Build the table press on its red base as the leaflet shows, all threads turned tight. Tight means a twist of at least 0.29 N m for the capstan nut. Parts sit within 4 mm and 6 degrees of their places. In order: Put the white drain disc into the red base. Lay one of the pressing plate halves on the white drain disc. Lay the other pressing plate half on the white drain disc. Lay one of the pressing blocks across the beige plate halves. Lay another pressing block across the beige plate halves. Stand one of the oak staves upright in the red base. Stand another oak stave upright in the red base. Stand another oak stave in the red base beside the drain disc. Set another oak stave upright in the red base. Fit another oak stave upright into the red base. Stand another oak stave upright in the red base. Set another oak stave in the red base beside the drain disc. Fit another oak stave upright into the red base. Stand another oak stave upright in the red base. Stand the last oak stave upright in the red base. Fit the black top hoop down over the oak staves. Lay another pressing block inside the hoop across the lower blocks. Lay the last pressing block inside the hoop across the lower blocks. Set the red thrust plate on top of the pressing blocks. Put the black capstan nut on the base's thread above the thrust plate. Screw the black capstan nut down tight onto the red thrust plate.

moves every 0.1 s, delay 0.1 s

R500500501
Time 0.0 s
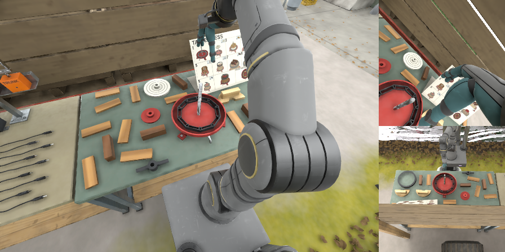C555 R514565367500600500465500594080t513490603i520589604m505590605e530545270

hold
Ri501500500
Rm501500500
Ri502500500m502500500
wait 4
R499501502i500499500
R491508511500502502500t500506501i500491501m500494500
R481518522499505504500t500511501i500486501m500488500
R472528533499507507500t500512501i500486501m500488500
R468534538499509508500t500512500i500490500m500488500
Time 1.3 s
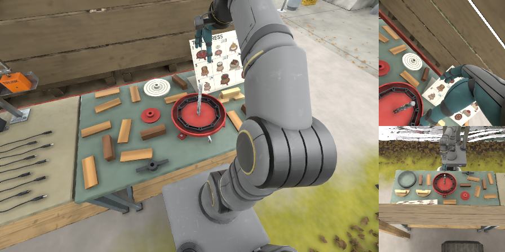C555 R511568370498600500467499595075t513495604i520581605m505584605e529545273

R466538539500509509500t500504500i500496500m500495500
R466540539500509509500t500505500i500498500m500495500
R467541538500509509500t500505500i500498500m500498500
R467542538500510509500t501518499i500492500m500492499
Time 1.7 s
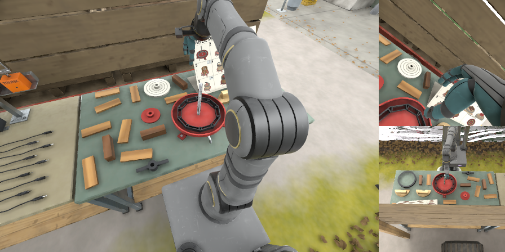C555 R499581384487599499478498598056t513504605i520572606m505574605e527546283

R467542538501510509500t500501500i500500499m500499500
R467542538501510508500t500498500i500501500m500499500
R467543537502510508500
R467543536502510509500
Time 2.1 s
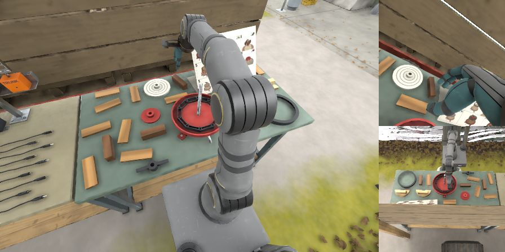C555 R486597397477597501491497600046t513511605i520569605m505570605e522549296

R468544536502510509500
R468544536502510509500
R469545536503510509500
R469545535503510508500
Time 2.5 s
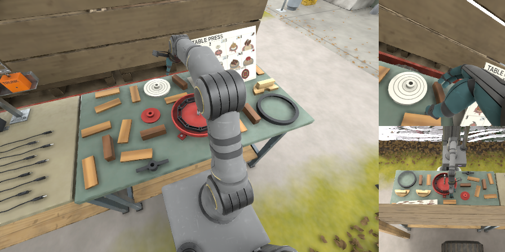C555 R474613411467594506504495600049t513508605i520570606m505570605e515557308

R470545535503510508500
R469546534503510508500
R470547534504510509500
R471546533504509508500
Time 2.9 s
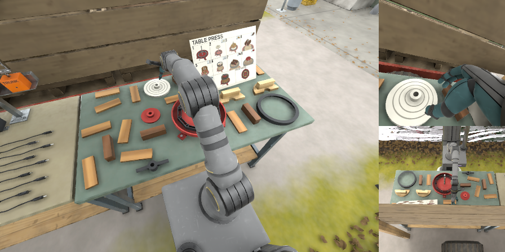C555 R462629423459590513517494598049t513508605i520570606m505570605e505570320

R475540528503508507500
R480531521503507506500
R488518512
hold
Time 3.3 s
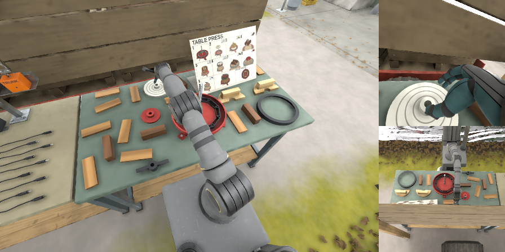C556 R452644434453586520528492596049t513508605i520570606m505570605e498590327

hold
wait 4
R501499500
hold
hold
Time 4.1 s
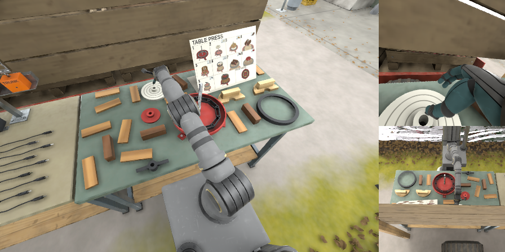C555 R451646435452585522529492595049t513508605i520570606m505570605e497593328

R498499493497497501500
R494499486495495501500
R492498482494494502500
R492499483494494501500
